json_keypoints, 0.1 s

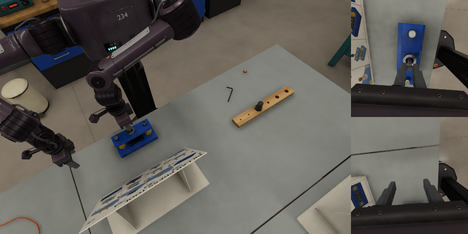R 360 -368 122, 0 0 -100, -100 -8 0, 60. L 339 -118 155, 0 0 -100, -100 -8 0, 14. Base. Camera 817 -53 856, -51 16 -85, 43 90 -9
{"right": {"points": [359.5, -368.1, 242.4, 399.4, -364.5, 122.4, 319.8, -371.2, 122.4]}, "left": {"points": [339.3, -117.5, 274.8, 322.2, -119.0, 154.8, 355.7, -116.3, 154.7]}, "base": [0.0, 0.0, 0.000]}

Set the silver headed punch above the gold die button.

{"right": {"points": [359.5, -368.1, 242.4, 399.3, -364.5, 122.4, 319.7, -371.2, 122.4]}, "left": {"points": [339.0, -117.1, 269.0, 328.7, -118.1, 149.0, 348.6, -116.5, 149.0]}, "base": [0.0, -0.1, 0.000]}
